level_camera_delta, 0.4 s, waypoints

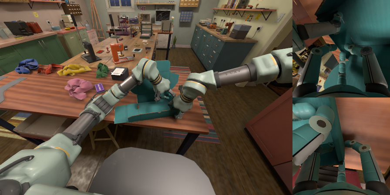R 169 446 357, -8 97 23, 84 19 -51, 20, tips 0 -17 145, 16 9 147, -15 11 147. L 142 391 433, 59 80 11, -79 60 -14, 19, tips 0 18 146, 15 -13 147, -15 -4 145. Base. Camera 470, 0 68 73, 100 0 0

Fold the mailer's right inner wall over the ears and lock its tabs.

R500500501500500500497t500501500i499499499m501498499 L499511500499501502510t500500501i501527493m492488505 B500500500
